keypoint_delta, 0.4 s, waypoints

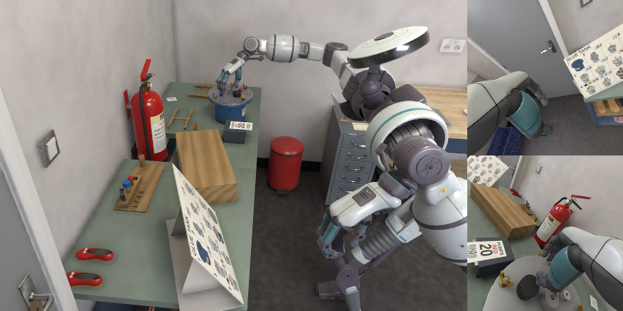R -2 804 1823, -13 99 -11, -79 -17 -59, 40, tips 27 38 151, 34 98 154, 9 99 155. L 261 624 579, 0 100 0, 94 0 33, 40, tips 21 -27 153, 30 -88 155, 6 -88 154. Base. Camera 1006, 2 56 83, 100 -3 0

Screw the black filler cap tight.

R535504504521505516478495483t485471502i500500500m500500500 L501499501504501501496501498t500500500i500500500 B500500499
